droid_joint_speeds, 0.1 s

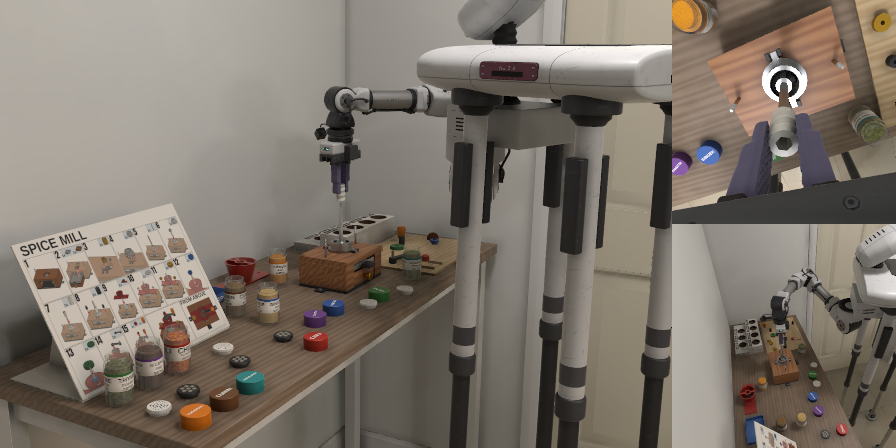R joints 50 111 -73 124 -63 92 -115, 587 111 246, 0 0 -100, 21 -98 0, 20. Torso joints 685. Base. Camera -942 1361 620, 76 -61 -23, -63 -78 0

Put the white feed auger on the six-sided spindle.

[-0.01, -0.02, -0.04, 0.03, -0.04, -0.03, 0.02, 1.00, 0.000, 0.000, 0.000, 0.00]
